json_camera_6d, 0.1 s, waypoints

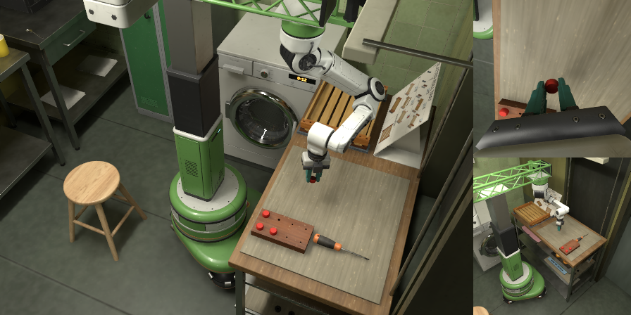R 287 76 1749, 1 68 73, 100 -4 3, 26. Base. Camera 2311, -1 -68 -73
{"arm": {"position": [0.287, 0.076, 1.749], "rotation": [-0.053, -0.731, 0.680, 0.999, -0.044, 0.031], "gripper": 0.026}, "base": [0.000, 0.000, 0.000]}

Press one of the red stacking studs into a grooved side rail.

{"arm": {"position": [0.330, 0.039, 1.783], "rotation": [-0.294, -0.698, 0.653, 0.956, -0.220, 0.195], "gripper": 0.000}, "base": [0.000, 0.000, 0.000]}
